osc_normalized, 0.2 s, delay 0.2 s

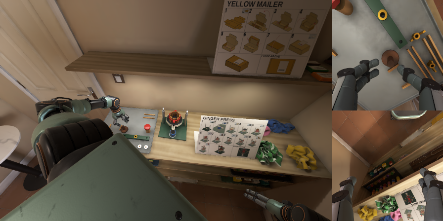R 420 -269 1036, 25 0 -97, 0 100 0, 126, tips 0 -75 146, 12 74 147, -12 74 147. L 279 661 972, 1 0 -100, -100 9 -1, 37, tips 0 29 145, 12 -25 146, -12 -25 146. Base. Head 41 48. Camera 111 54 1705, 50 44 -74, 66 -75 0

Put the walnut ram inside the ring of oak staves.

[0.000, 0.000, 0.000, 0.000, 0.000, 0.000, -1.00, 0.000, 0.000, 0.000, 0.000, 0.000, 0.000, 0.000, 0.000, 0.000, -0.002, 0.006, -0.035, 0.000, 0.000, 0.000, 0.42, 0.000, 0.000, 0.000, 0.000, 0.000, 0.000, 0.000, 0.000, 0.000, 0.000, 0.000, 0.000, 0.000, 0.000]
